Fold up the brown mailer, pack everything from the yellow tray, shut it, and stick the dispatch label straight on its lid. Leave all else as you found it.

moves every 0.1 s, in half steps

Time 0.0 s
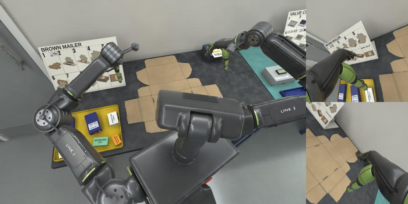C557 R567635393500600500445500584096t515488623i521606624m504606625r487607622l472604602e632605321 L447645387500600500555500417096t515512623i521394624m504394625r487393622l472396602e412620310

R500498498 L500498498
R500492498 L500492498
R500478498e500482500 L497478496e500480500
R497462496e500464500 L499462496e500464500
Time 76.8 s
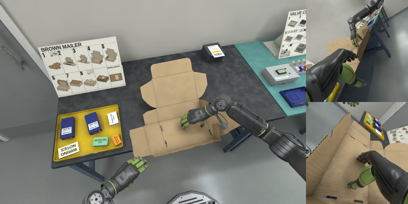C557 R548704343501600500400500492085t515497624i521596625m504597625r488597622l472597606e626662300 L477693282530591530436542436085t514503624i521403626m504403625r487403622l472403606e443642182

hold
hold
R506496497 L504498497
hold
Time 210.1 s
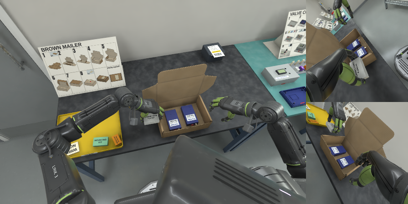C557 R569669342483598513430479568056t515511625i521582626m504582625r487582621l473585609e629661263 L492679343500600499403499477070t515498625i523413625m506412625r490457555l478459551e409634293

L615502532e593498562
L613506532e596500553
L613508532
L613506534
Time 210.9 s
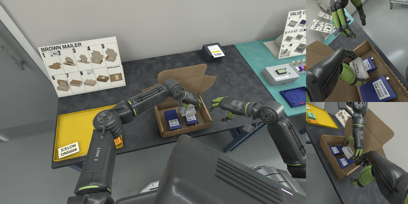C557 R569669342483598513430479568056t515511625i521582626m504582625r487582621l473585609e629661263 L541685358499600499403499477070t515497625i523413625m506412625r490457555l478459551e454632310

L520552511e539526493
L503556504e521532491
L498548500e515528491
L498536498e511522492
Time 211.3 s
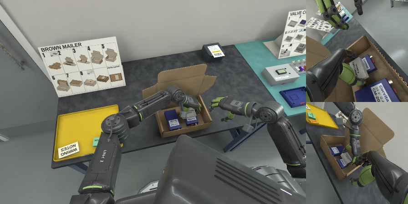C557 R569669342483598513430479568056t515511625i521582626m504582625r487582621l473585609e629661263 L542696359500600500403500476070t515497625i523413625m506412625r490457555l478459551e460638309

L498522498e507512495
hold
hold
L498506498500500500500
hold
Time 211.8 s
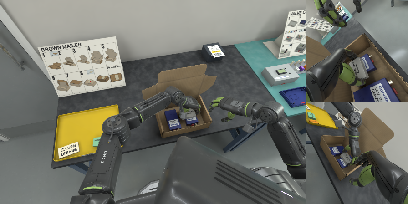C557 R569669342483598513430478568056t515511625i521582626m504582625r487582621l473585609e629661263 L542697359500600500403500476070t515498625i523414625m506413625r490457555l478459551e460639309

Lt501489500i500505500m500504499
Lt499500500i500499500m500500501
L497504496t500502500i500498500m500498500
L497500496t500503500i500496500m500496500
L495468497t500507500i500489500m500488500r500501502l500501501
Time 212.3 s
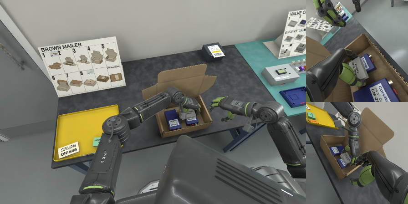C557 R569669342483598513430478568056t515511625i521582626m504582625r487582621l473585609e629661263 L542698359500600500403500476075t515501624i524411625m506411625r490457555l478459551e460639309

L495416495t500507500m500487500r500504504l501502505
L473396486t500502500m500493500r500501505l500501504
L435422472m500499500r500501503l500501503e418458505
L399458464t500498500r500499504l501501504
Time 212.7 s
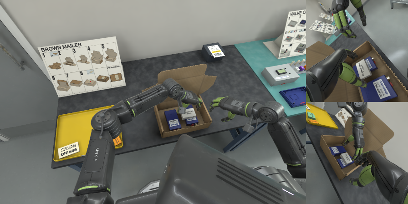C557 R569669342483598513430478568056t515511625i521582626m504582625r487582621l473585609e629661263 L536681356500600501403500476090t515506625i524401625m506400625r490459560l478460555e449631310

L378478459m500501500l501501504
L370488459m500501500r500499503
L367490457r500500502e381496453
L369492455l500500501e387494444
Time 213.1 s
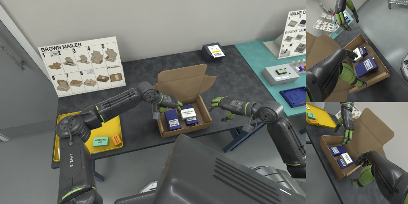C557 R568669342483598513430478568056t515511625i521582626m504582625r487582621l473585609e629661263 L510678348500600501403501476089t515505624i524401625m506401625r490458564l479461559e423630303

L369496455r500501501e394496434
L367500457r500501501e403500427
L366504459e410498420
L376508464498494500500
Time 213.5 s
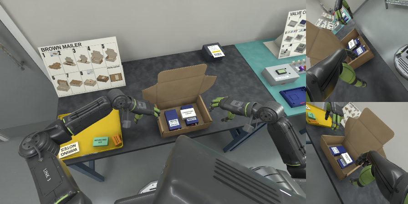C557 R569669342483598513430478568056t515511625i521582626m504582625r487582621l473585609e629661263 L482677339500600501403501476089t515505624i524401625m506401625r490460566l479461560e401629287

L391508467498480500500
L410510472498464500500
L427512478498452500500
L436514480498444502500
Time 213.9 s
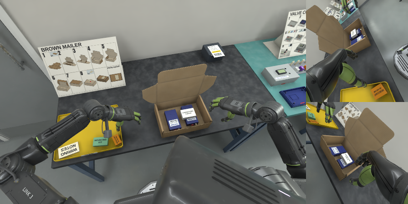C557 R569669342483598513430478568056t515511625i521582626m504582625r487582621l473585609e629661263 L462680334501600500411501454089t515505624i524401625m506401625r490460566l479461560e388628270

L440514480500442502500
L440512480500442500500
L438512480500442500500
L438512480500444500500
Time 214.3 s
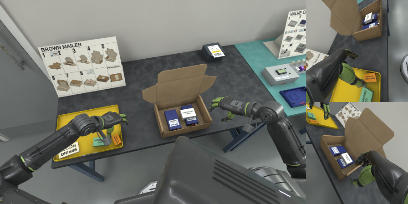C557 R569669342483598513430479568056t515511625i521582626m504582625r487582621l473585609e629661263 L449683329500600500439500421089t515505624i524401625m506401625r490460566l479461560e382627256

L438512482500442500500
L440512481500442500500
L440512481500442502500
L440512480500444502500
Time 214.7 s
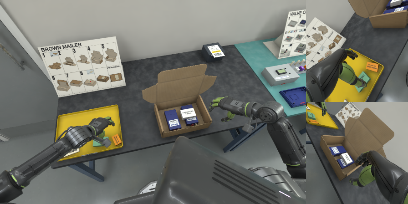C557 R569669342483598513430479568056t515511625i521582626m504582625r487582621l473585609e629661263 L436686326500600500477500403089t515505624i524401625m506401625r490460566l479461560e380627245

L440512480500442500500e495490470
L453508485500456500500
L477502494500478500500
hold
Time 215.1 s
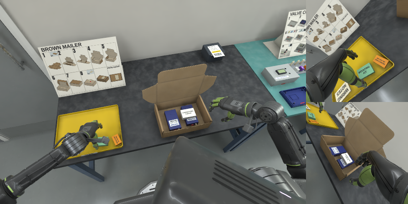C557 R568669342483598513430479568056t515511625i521582626m504582625r487582621l473585609e629661263 L426688323501600500508500400089t515505624i524401625m506401625r490460566l479461560e379626240

hold
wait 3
L502498498
hold
L502498500
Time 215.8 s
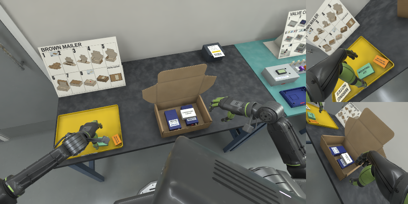C557 R569669342483598513430479568056t515511625i521582626m504582625r487582621l473585609e629661263 L427688323500600500508500400089t515505624i524401625m506401625r490460566l479461560e379626240

hold
hold
L500510498t500494500i500506500m500506500
L500520500500498502500t500488500i500512500m500512500
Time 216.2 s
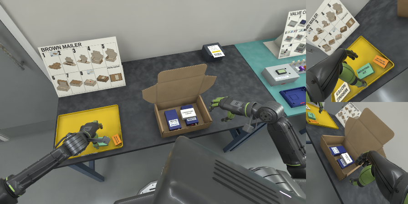C557 R569669342483598513430479568056t515511625i521582626m504582625r487582621l473585609e629661263 L427690323500600500508500400082t515501625i523405626m506405625r490460566l479461560e379626241

L498526500t500489500i500511500m500512500
L498530500t500490500i500504500m500510500
L498540498t500496500i500502500m500502500
L500548498t500498500i500504500m500503500
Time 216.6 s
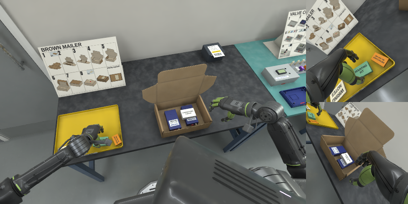C557 R569669342483598513430479568056t515511625i521582626m504582625r487582621l473585609e629661263 L426697323500600500509500400062t515491625i523413625m506415625r490460566l479461560e380629242

L502544498t500496500i500503500m500503500
L500534498t500488499i500506500m500508499r500500498l501499498
L500518498t500498500i500502500m500502500r500500501l501500500
Lt500503500m500498500r500500501
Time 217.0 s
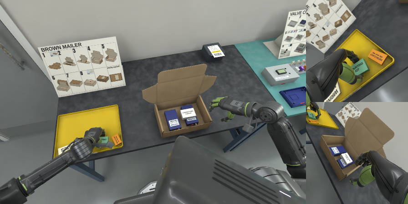C557 R569669342483598513430479568056t515511625i521582626m504582625r487582621l473585609e629661263 L426704323499600500509500400051t515485624i523419626m506420625r490460565l479461559e381632243

Lt500506500i500499500l500500501
hold
Lt500495500i500505500m500505500
Li500505500m500505500
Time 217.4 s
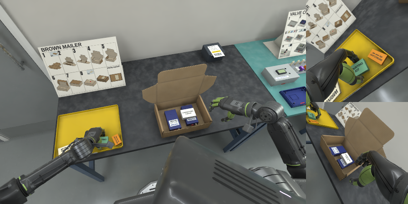C557 R569669342483598513430479568056t515511625i521582626m504582625r487582621l473585609e629661263 L426704323499600500509500400051t515486624i523421626m506420625r490460566l479461560e381632243

Li500505500m500505500
Lt500496500i500505500m500505500
Lt500496500i500505500m500505500
Lt500496500i500505500m500505500
